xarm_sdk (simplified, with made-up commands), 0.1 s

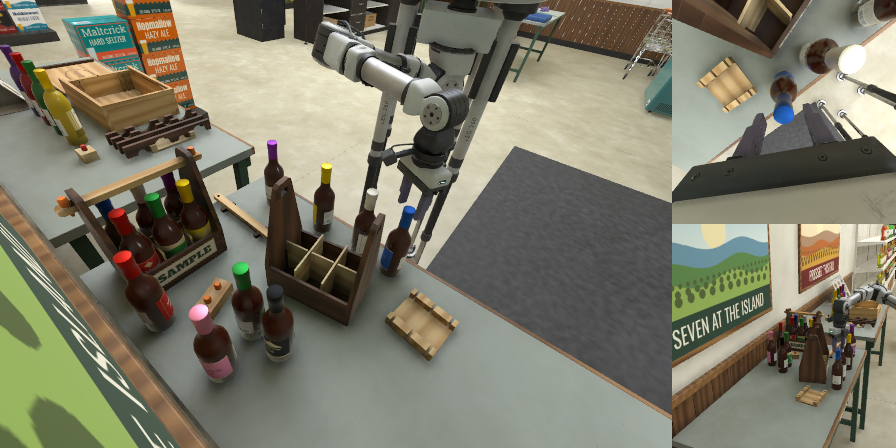R 676 -15 237, 0 0 -100, -76 -65 0, 52. Base. Camera 1233 -78 667, -71 -13 -69, -26 96 9
arm.set_servo_cartesian([675.9, -14.9, 236.5, -180.0, -0.2, -49.5])
arm.set_gripper_position(400)
base.move(0.0, 0.0, 0.0)

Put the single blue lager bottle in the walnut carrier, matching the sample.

arm.set_servo_cartesian([676.3, -14.3, 217.3, -179.9, -0.2, -49.4])
